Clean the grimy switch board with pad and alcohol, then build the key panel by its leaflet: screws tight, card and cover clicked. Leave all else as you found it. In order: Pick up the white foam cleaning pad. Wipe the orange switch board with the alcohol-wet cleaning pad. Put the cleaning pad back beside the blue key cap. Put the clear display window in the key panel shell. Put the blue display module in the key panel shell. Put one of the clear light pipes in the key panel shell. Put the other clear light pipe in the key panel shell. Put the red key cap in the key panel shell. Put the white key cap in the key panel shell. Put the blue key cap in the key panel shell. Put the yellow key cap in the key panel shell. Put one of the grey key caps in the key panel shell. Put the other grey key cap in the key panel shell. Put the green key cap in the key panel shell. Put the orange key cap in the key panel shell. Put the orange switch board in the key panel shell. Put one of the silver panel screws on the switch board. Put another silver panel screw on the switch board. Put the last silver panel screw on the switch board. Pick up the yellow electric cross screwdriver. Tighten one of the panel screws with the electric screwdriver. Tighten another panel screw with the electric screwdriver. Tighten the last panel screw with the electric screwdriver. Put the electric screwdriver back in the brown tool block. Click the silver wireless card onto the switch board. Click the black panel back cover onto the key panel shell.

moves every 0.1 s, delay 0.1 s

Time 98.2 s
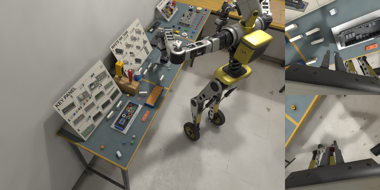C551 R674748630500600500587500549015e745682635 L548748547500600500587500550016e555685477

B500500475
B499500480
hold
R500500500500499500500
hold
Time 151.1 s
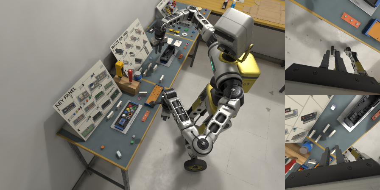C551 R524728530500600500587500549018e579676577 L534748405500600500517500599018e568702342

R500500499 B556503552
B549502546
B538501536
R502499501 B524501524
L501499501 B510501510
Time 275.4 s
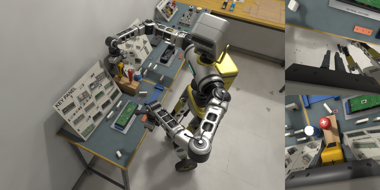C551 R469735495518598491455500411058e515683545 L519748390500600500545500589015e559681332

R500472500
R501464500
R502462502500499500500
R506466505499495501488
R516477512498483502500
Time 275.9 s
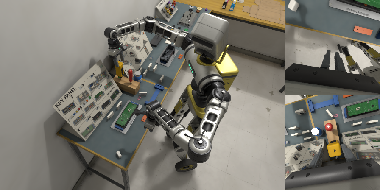C551 R470718496518598491456500410058e516677545 L519748390500600500545500589015e559681332

R526488519496471504500
R529496523495465504500
R527503527495464504500
R524512532495464504500
R520519537495464504500
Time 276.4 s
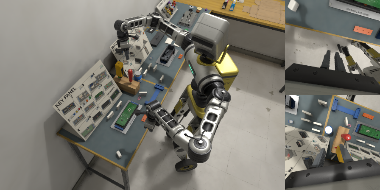C551 R483714508515599493512491401046e525677557 L519748390500600500545500589015e559681332

R516520535496464504500
R514518530497464503500e525505519
R513518529497463503500
R514519532497463504500
R515520534497464504500
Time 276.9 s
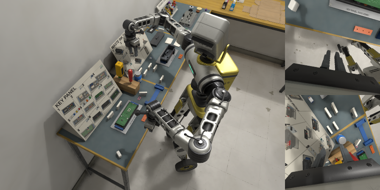C551 R492725525512599495573488432046e541682570 L519748390500600500545500589015e559680332

R515519534497464503500
R515519533497463503500
R515519533498463503500
R515520533498463503500
R515520533498463503500
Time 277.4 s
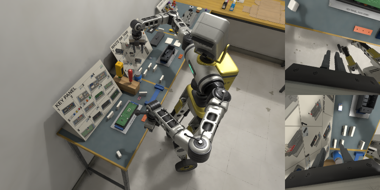C551 R501737546507600497600493501046e562685579 L519748390500600500545500589015e559680332

R514519532499463503500
R514518531499463503500
R515519533499463503500
R516520535499463502500e527501502 Le500500499
R515520533500463502500
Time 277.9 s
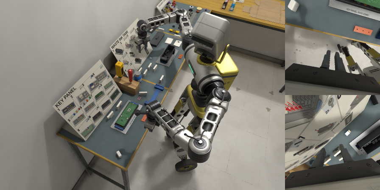C551 R510748564504600498576498565046e577684581 L519748390500600500545500589015e559680332

R514519527500464503500
R518519519501467502500
R519518512501472502500
R515514505500480501500
R510509500500487500500
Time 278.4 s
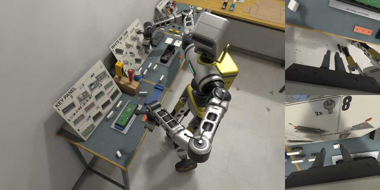C551 R518757573500600500533500594046e586683580 L519748390500600500545500589015e559680332

hold
R501501499
R500500500500500500500
hold
R500500500
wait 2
R506505500500504500500
R511511501500508500500
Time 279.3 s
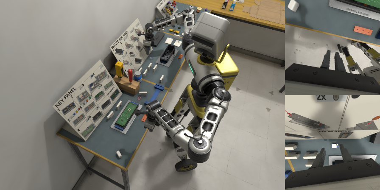C551 R520758573500600500526500597046e588682580 L519748390500600500545500589015e559680332

R514520501500509501500e509501499
R513527501500508501500e503502499
R508528500500505500500e497502501
R502524500
R499518500
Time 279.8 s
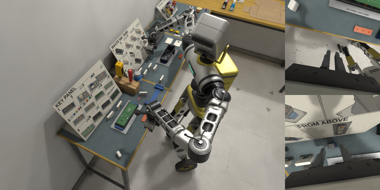C551 R526770573500600500538500592046e590683580 L519748390500600500545500589015e559681332

R501513500
R501506500
hold
hold
R500500500500500500460
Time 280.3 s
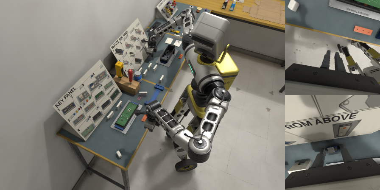C551 R525775573500600500538500592046e587683580 L519748390500600500545500589015e559680332

R500500500500500500460
R500500500500500500463
hold
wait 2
R500492500
R500483500
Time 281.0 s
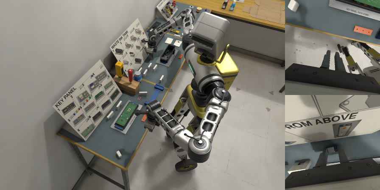C551 R525774573500600500538500592031e587683580 L519748390500600500545500589015e559680332

R499473497
R499468491
R498473474500501500500e505502499
R496482457
R495489445
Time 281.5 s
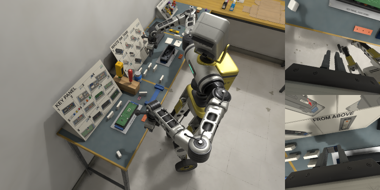C551 R525761565500600500539500592031e592682579 L519748390500600500545500589015e559680332

R496493440500501500500
R495493439
R495493439499501500500
R495494439
R495494439
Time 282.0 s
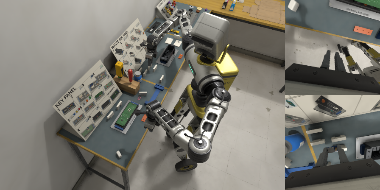C551 R521757529499600500540500592031e570685580 L519748390500600500545500589015e559680332

R494493439500501500500
R493494439e432506477
R489495441499502500500
R484496442
R480498443
